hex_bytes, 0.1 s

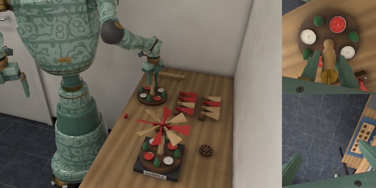R -472 532 726, 0 100 0, 97 0 22, 110. L 62 728 1121, 0 100 0, 81 0 58, 34. Base. Camera 1631, 0 59 81, 100 0 0

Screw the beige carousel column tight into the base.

8008008008008008000008007FB8067EA811573B14800800800
